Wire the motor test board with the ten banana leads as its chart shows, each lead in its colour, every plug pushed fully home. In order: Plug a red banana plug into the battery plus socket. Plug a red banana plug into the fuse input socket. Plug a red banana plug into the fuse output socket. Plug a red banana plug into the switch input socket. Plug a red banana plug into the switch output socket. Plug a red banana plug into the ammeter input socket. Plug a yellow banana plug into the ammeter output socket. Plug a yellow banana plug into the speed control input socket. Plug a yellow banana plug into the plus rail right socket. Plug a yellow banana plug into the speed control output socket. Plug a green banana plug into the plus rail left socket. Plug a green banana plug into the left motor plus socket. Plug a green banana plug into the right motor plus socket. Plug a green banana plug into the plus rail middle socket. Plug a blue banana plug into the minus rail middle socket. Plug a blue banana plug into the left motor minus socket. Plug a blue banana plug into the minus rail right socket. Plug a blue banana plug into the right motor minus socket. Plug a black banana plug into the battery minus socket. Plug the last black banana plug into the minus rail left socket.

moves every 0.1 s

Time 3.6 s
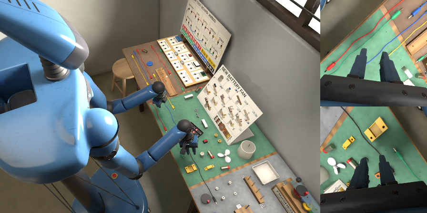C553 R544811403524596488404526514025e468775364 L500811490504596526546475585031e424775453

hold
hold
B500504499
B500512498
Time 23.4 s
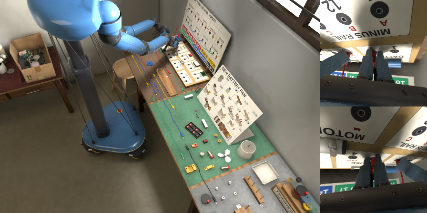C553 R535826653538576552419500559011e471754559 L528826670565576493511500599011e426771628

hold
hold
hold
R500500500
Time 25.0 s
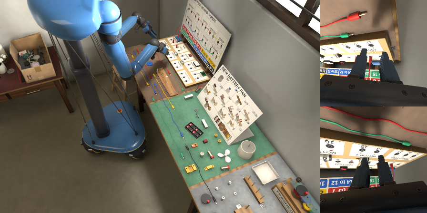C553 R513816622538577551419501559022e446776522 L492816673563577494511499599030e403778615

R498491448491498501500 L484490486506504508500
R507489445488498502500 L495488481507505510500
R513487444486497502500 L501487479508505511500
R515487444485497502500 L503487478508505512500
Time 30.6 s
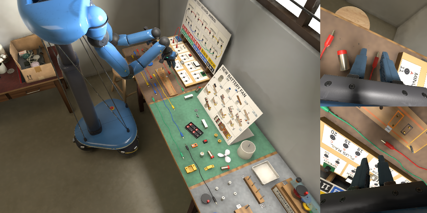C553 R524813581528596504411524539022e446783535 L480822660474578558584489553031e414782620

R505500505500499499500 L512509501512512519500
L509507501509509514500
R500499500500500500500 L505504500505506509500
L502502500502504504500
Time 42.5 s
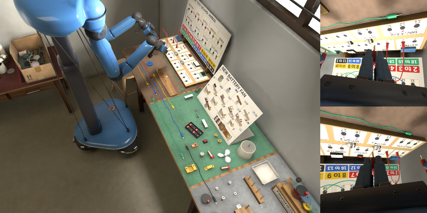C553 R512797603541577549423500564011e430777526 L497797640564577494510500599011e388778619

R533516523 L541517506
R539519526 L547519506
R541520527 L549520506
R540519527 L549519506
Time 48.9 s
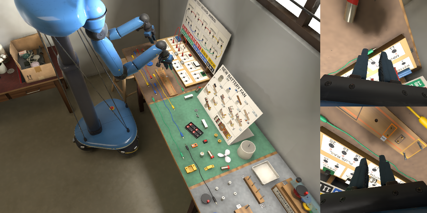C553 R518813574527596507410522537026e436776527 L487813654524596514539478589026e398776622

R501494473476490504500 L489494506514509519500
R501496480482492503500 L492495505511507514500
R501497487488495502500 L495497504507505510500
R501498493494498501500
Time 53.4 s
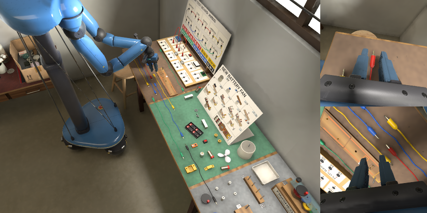C553 R491812568522596486406525523026e413774533 L453825651472564571593500536026e392769615

L502508502500503500500
L501509502
L500509501
L500508500
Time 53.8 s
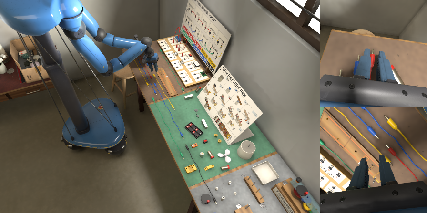C553 R491812568522596486406525523026e413774533 L454829651474564572594500533018e392768615

L500507500
L500508500
L499509500
L500506500
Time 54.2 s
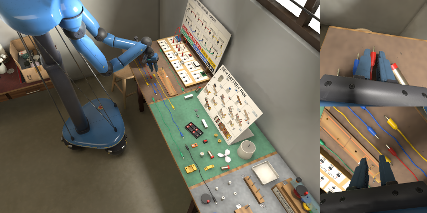C553 R491812568522596486406525523026e413774533 L453832651474564572594501533018e394768615

L500502500500500499500
hold
R500500500 L500501500500500500483
hold
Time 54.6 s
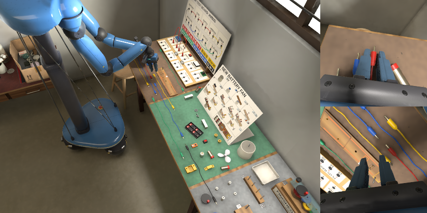C553 R491812568522596486406525523026e413774533 L453832651474564572594500533018e394768615

hold
hold
hold
L500501500
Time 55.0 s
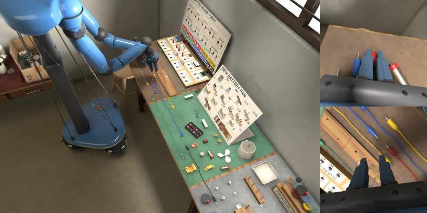C553 R491812568522596486406525523026e413774533 L454832651474564572594500533011e394768615

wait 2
L501499499
L501496499
L501493498497500499500
L501491497493500497500
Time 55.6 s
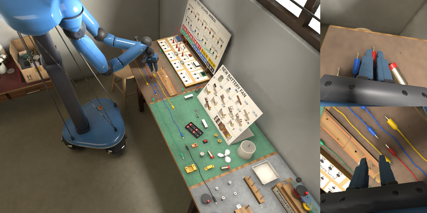C553 R491812568522596486406525523026e413774533 L454831651475565572594500533011e393768615

R498501500497498501500 L501492496486500495500
R497503501493496502500 L501494495479500493500
R495506502487492503500 L501495495474500491500
R493510502481489504500 L502496495472500490500
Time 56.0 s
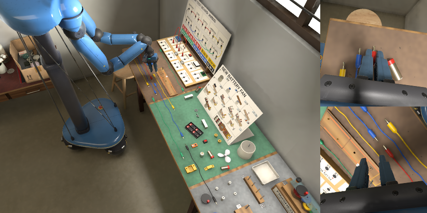C553 R489814569521595477404524514026e414773536 L455828649483586549594500533011e385772619

R492512503477487505500 L502497494471500490500
R491513504475485506500 L502497493471500490500
R491513505474485506500 L502497493471500490500
R491513504474485506500 L503497493471500490500
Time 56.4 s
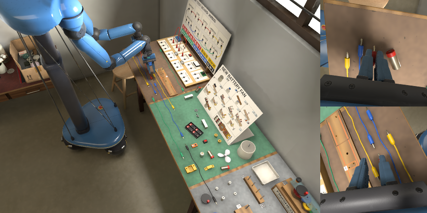C553 R486819570521585451402517488026e417770545 L455827646496599513594500533011e379774624

R492512504477487506500 L503497493472500490500
R493510504481489505500 L502497493474500491500
R495506503487492503500 L502497494480500493500
R497504501493496501500 L501498496487500495500
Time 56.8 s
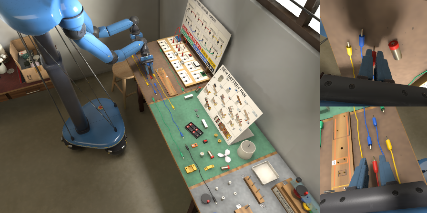C553 R483824572526566429406501466026e418767553 L457826643510595470594500533011e377774629

L500499497494500497500
hold
hold
L500499500
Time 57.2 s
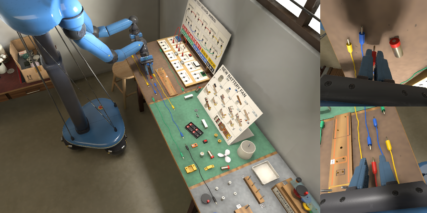C553 R483825572527564428406500465026e419766554 L457825642513593465594499533011e376774630

R500500500500500501492
R501504500
R502507500 L500500500
R503509499
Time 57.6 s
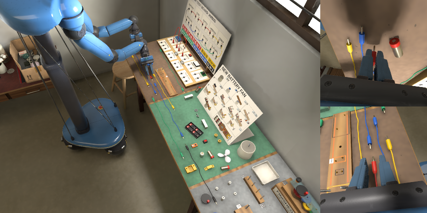C553 R483826572526564428406499465026e419766554 L457825642513593465594499533011e376774630

R502510499
R501510500
R500509500
R500508500
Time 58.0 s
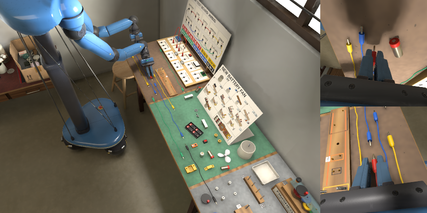C553 R484831572526564428406499465018e421764556 L457825642513593465594499533011e377774630

R500507500
R500504500
hold
hold
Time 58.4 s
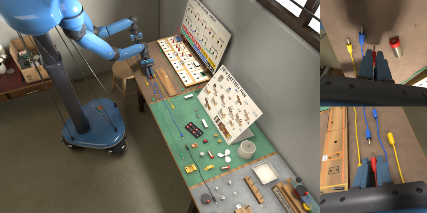C553 R484833572526564428406500465018e422763557 L457825642513593465594499533011e377774630

R500500500500500500483
hold
hold
hold
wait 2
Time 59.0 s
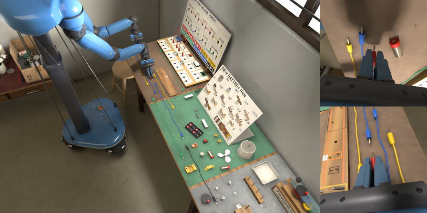C553 R484833572526564428406500465011e422763557 L457825642513593465594499533011e377774630

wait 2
R500498500
R499496501501500500500
R499491502503501499500 L500499500
R499488504505503499500 L500497500
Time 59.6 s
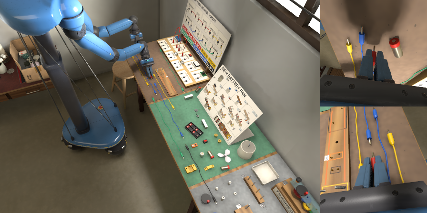C553 R484831572526566429406501466011e420765555 L457825642513593465594499533011e377774630

R498486507511506498500 L499493500
R497485510517509497500 L499490500
R497485511521511497500 L500488500
R497484512524512496500 L500486499
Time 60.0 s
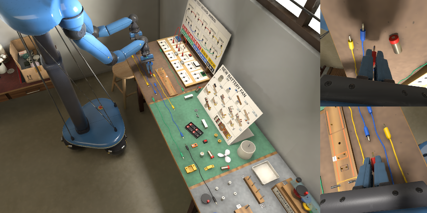C553 R483824576521580444403511479011e418768549 L457821642513593465594499533011e377774630

R497485512525513496500 L501486499499497500500
R497486512525514496500 L502488498498493499500
R498486513526513496500 L503489496497486497500
R498487513526513496500 L504490495496480495500
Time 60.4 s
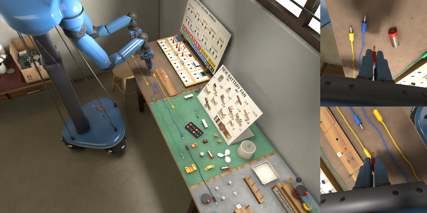C553 R482818582519595474402521505011e414772541 L458816641519592465590499544011e375775629

R498488512525513496500 L505491494496476494500
R499489512525513495500 L506492493495474494500
R499489512526513495500 L507492492495473494500
R498490512526513496500 L506492492495473493500
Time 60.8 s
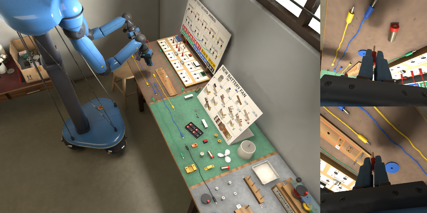C553 R481813587523597504407521530011e408776533 L460813639537587468570496571011e365777625

R498491512525513496500 L506492492495473493500
R498491512525513496500 L506492492495473493500
R497491511525512496500 L506493492495474494500
R497492510523511496500 L505493493495476494500
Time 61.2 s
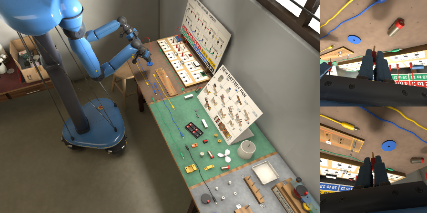C553 R480809592532588534416510554011e398778524 L463809636556581482535497594011e355778620

R498495508517509496500 L503495495497482496500
R499497505511506497500 L502497496498488497500
R500498503506503499500 L502498498499494498500
R500500501
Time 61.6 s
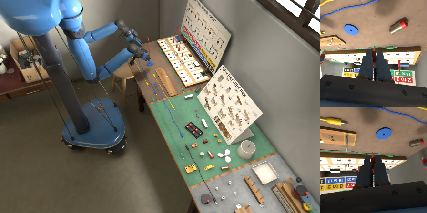C553 R479807595541576549424500565011e392779519 L464807633564577493511500599011e351779618

hold
hold
hold
B504494500
